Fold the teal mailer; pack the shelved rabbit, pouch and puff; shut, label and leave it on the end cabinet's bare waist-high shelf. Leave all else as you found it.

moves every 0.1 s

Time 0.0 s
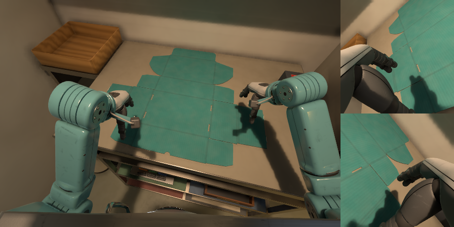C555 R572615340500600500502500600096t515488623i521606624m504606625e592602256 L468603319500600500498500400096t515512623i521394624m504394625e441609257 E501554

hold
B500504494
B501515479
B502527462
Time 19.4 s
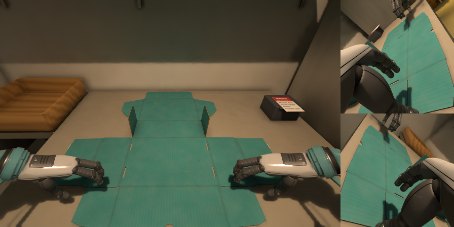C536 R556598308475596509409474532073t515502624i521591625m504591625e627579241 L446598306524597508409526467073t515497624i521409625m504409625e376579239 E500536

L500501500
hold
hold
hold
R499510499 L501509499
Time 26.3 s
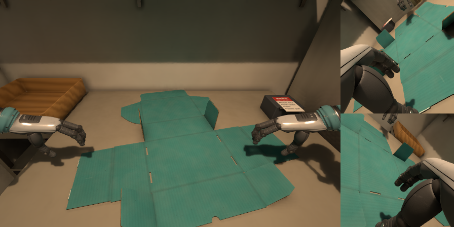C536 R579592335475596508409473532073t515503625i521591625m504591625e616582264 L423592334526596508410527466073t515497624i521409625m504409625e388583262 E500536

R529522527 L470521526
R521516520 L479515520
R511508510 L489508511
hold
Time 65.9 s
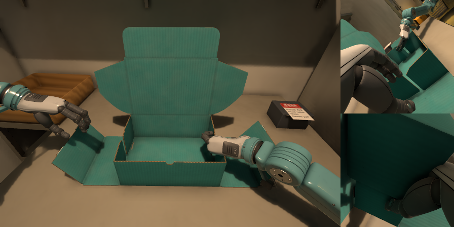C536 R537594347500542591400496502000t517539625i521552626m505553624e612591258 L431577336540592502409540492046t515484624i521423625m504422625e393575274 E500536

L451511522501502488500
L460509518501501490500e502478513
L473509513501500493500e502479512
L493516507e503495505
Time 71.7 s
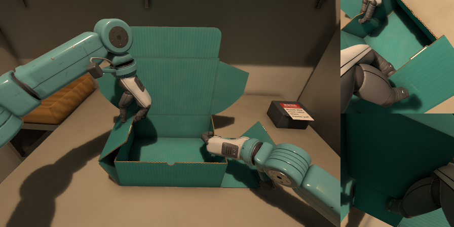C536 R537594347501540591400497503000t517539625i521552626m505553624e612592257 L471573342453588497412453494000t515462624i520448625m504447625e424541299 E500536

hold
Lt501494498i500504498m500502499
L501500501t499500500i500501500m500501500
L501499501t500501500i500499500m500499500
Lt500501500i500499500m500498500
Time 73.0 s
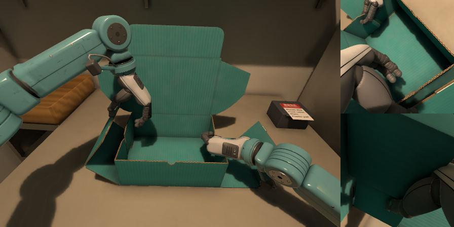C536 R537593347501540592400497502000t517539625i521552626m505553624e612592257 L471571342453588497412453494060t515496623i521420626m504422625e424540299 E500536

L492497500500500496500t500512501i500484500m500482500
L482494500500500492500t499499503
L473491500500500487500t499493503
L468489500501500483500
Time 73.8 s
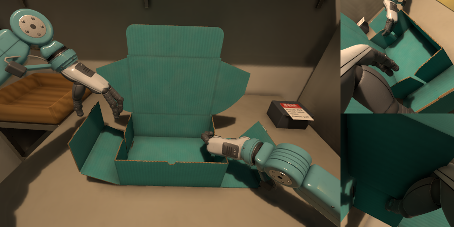C536 R537593347501540592400497502000t517539625i521552626m505553624e612592257 L450566342495600500400495494083t515502624i521404626m504404625e401548290 E500536

L469502501501500481500
L469505501501500481500e477514480
L469507502501500481500
L469507502501500481500
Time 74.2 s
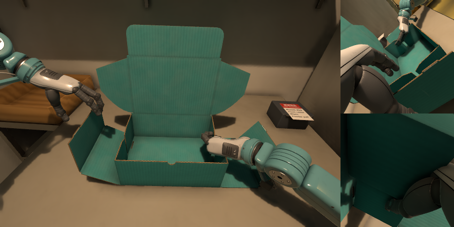C536 R537594347501540592400497502000t517539625i521552626m505553624e612592257 L438567342523597502403523494083t515502624i521404626m504404625e391554281 E500536

L470509501501500481500
L472511501501500481500
L476516501500500481500
L481520502500500481500
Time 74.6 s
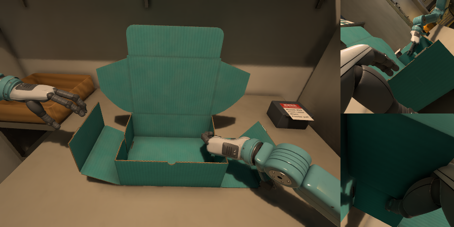C536 R537594347501540592400497502000t517539625i521552626m505553624e612592257 L427572342550587503414550494083t515502624i521404626m504404625e388561276 E500536

L485522501501501482500
L487523501501500482500
L490524501501500481500
L494526501501500481500
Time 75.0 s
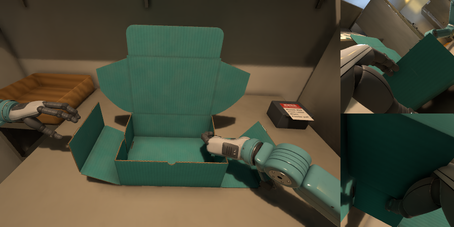C536 R537594347501540592400497502000t517539625i521552626m505553624e612592257 L423581342572569505431572495083t515502624i521404626m504404625e391568276 E500536

L502528501501500482500
L510528500501500482500
L512523500501500485500
L510517501500500490500
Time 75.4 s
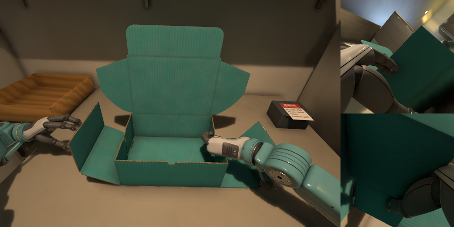C536 R537594347501540591400497502000t517539625i521552626m505553624e612592257 L426591342587549506451587497083t515502624i521404626m504404625e398575279 E500536

L506509501500501495500
hold
hold
hold
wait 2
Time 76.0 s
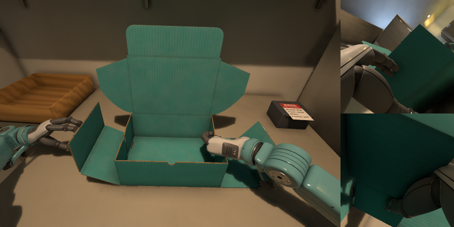C536 R537594347501540592400497502000t517539625i521552626m505553624e612592257 L427592342588547505453588497083t515502624i521404626m504404625e401575282 E500536

L500501502
hold
hold
hold
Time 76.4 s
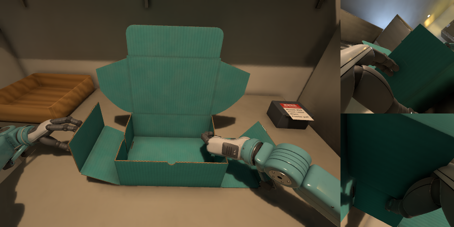C536 R537594347501540592400497502000t517539625i521552626m505553624e612592257 L427592342588547505453588497083t515502624i521404626m504404625e402574283 E500536

L508501501
L516501501
L524501500e492519482
L530501499e493518482
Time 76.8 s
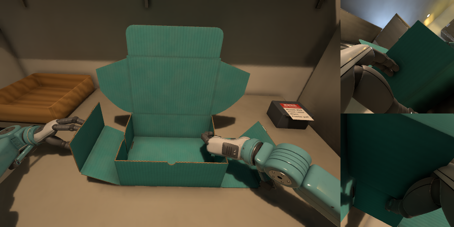C536 R537593347501540592400497502000t517539625i521552626m505553624e612592257 L433592343588547505453588497083t515502624i521404626m504404625e400579278 E500536

L534502499
L534499500i501500500
L532494500
L529488500
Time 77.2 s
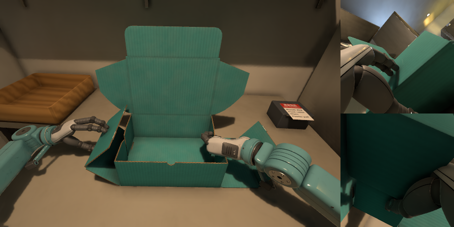C536 R537593347501540591400497502000t517539625i521552626m505553624e612592257 L445592342588547505453588497083t515502624i521404626m504404625e400585274 E500536

L529485500500500501500
L530484500500500503500
L532487500500499506500i500501499
L532491500499499509500e497495502
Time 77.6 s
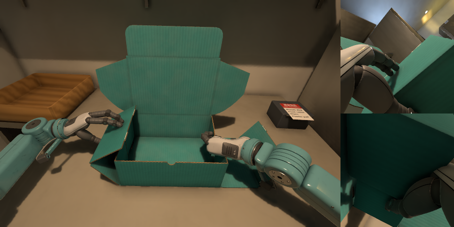C536 R537593347501540592400497502000t517539625i521552626m505553624e612592257 L459585342586551505449586497083t515502624i521404626m504404625e400587273 E500536

L530496500499500512500e497491505
L528499501499500514500e498489508
L521501501499500516500i500500501
L514503501499500518500t501498501
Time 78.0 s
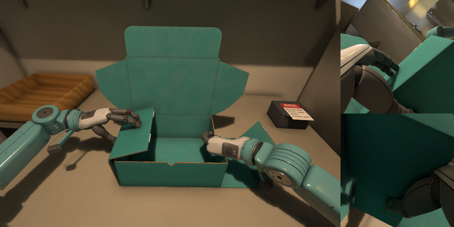C536 R537593347501540591400497503000t517539625i521552626m505553624e612592257 L470585342573568504432574496084t514503624i521404625m504404625e399582275 E500536

L510504501499500519500
L509505502499500519500
L509505502499500518500t501499500
L508505501499500518500
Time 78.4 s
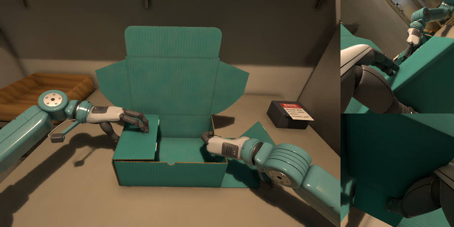C536 R537593347501540591400497503000t517539625i521552626m505553624e612592257 L473587342552585503415552495083t515502625i521404626m504404625e399575280 E500536

L507504501499500519500t500498500i500501500m500501500
L506504501499500518500t500494501i500504501m500502500
L505504501499500515500t500496501i500503500
L504504501499500511500m500502500e504487508
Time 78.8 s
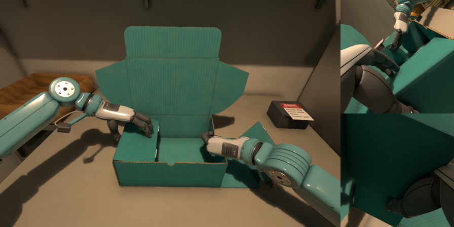C536 R537593347501540591400497503000t517539625i521552626m505553624e612592257 L474589342529596502405529494078t515499625i521407626m504405625e401568285 E500536

Lt500499500i500499500m500501500
L502501501500500502500t500500499i500498500
L501501501t500501500m500499500
Lt500501500
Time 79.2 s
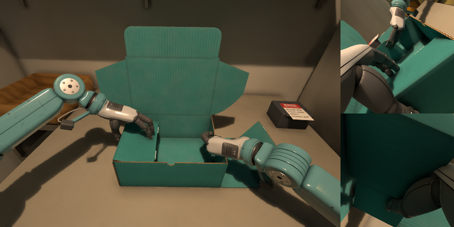C536 R537593347501540591400497503000t517539625i521552626m505553624e612592257 L474590342524597502403524494079t515500625i521406626m504406625e401566286 E500536

hold
hold
L500504501500500503500t500494500i500503500m500502500
L499507501499500506500
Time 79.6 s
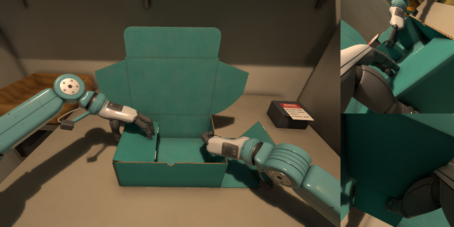C536 R537593347501540591400497503000t517539625i521552626m505553624e612592257 L474590342523597502403523494079t515500625i521406626m504405625e401565286 E500536

L499508501499500507500i500503500
L499508501500500507500t500496500i500504500m500504500
L499508500500501507500i500505500m500504500
L500508500499501507500t500496500
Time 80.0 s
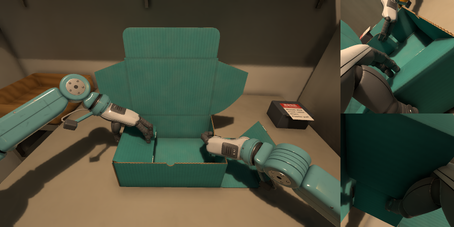C536 R537593347501540591400497503000t517539625i521552626m505553624e612592257 L473593342513599501401513495071t515495625i521409626m504409625e403564288 E500536

L500508501499500506500t500496500i500504500m500503500
L499508501500500507500t500496500i500504500m500503500
L499507500500501507500t500496500i500504500m500504500
L499507500500501506500t500496500i500504500m500504500
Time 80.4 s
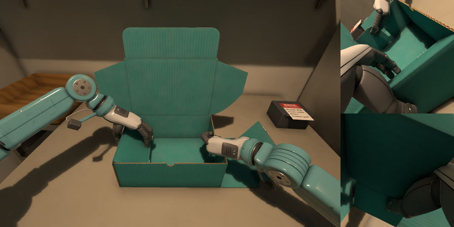C536 R537593346501540591400497503000t517539625i521552626m505553624e612592257 L472596342504600501400504495063t515491625i521413626m504412625e404563289 E500536

L499506500499500504500t500496500i500504500m500504500
L498505501t500496500i500504500m500504500
L498504501t500496499i500505500m500504500
L497504500500501500500t500496499i500505500m500504500
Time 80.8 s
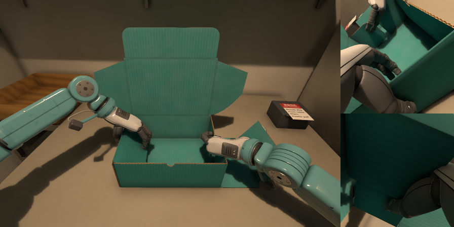C536 R537593346501540591400497503000t517539625i521552626m505553624e612592257 L471598342500600500400500495054t515486625i521417625m504416625e404563289 E500536

L497503500t500496500i500505500m500504500
L498503501t500496500i500505500m500505500
L498503501t500496500i500505500
L497504501t500496499i500506499m500505499
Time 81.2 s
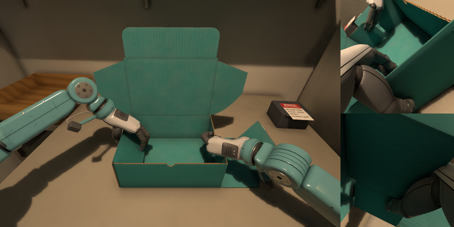C536 R537593346501540591400497503000t517539625i521552626m505553624e612592257 L470599341500600500400500496046t516482624i521421626m504420625e404563289 E500536

L497504501500501500500t500496499
L497503501t500496500i500505500m500504500
L497503500i500504500m500504500
L497504500i500505500
